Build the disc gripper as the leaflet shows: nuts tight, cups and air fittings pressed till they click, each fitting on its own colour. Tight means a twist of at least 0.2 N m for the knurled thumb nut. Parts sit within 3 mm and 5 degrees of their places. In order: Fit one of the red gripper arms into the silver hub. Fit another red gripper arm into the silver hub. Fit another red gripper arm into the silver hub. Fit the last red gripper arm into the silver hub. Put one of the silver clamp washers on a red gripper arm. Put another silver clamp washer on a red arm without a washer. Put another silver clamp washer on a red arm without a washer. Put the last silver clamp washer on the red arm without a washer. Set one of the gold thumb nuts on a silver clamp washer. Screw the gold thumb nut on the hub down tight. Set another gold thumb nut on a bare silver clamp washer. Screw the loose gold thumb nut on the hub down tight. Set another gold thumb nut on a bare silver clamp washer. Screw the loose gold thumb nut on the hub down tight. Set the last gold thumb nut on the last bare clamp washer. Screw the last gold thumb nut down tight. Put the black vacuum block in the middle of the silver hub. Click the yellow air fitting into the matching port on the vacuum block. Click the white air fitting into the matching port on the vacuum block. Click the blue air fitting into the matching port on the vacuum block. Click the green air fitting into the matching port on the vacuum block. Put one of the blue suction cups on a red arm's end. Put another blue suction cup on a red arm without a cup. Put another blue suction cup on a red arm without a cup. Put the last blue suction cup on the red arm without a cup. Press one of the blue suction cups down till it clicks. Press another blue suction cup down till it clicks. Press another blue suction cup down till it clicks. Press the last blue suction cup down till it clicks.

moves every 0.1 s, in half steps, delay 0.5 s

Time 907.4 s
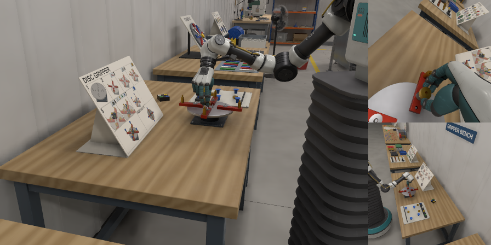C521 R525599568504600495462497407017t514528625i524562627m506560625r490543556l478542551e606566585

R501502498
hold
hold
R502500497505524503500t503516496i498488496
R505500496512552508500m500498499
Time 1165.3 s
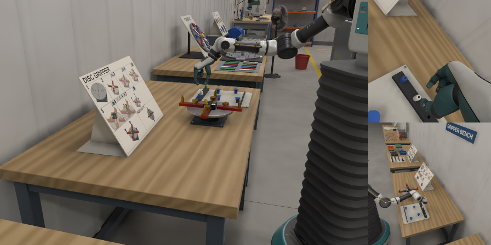C521 R525606665500600499401500486013t515527624i516567625m506543574r490540566l479539560e627555653

R503518499
R501522498
R501516498
R502510497
R504506498
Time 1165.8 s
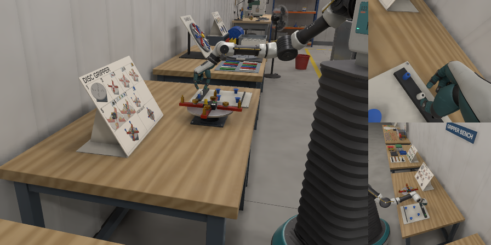C521 R525610665499600500401499486013t515527624i516567625m506543574r490540566l479539560e627556650

R503502499
hold
R501496498
hold
hold
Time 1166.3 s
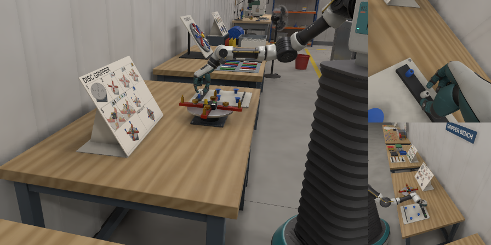C521 R525615665500600500401500487013t515527624i516567625m506543574r490540566l479539560e626558648

Rt500503500i499497500
R502494497
Ri500496500
Rt500503500i501496500
Ri501496500
Rt500503500i500496500
R503494499t500503500i500496500
R504490498i500496500
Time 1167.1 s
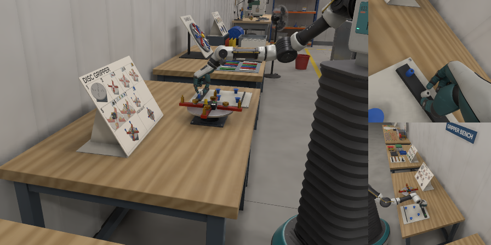C521 R525615665500600500401500487009t515529624i515564625m506543574r490540566l479539560e625558648

R502484497t500499500i500499499
R502478497t500504499i501495498m500500499r500500499l500500499
R501472498t501509497i502491497m500500497r500500497l500500497
R504472498t501510497l501500497
R502478497t501510497m500500497r500500497
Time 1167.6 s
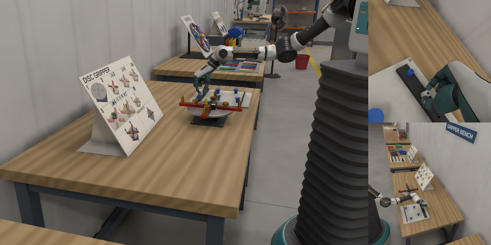C521 R525615665500600500401500487004t515532624i516559626m506543574r490540566l479539560e625558648

Ri501491497m500500497r500500497l501501497
Rm500500497
Rm500500497r500500497l500500498
Rm500500497r500501497l500500498
R503480499
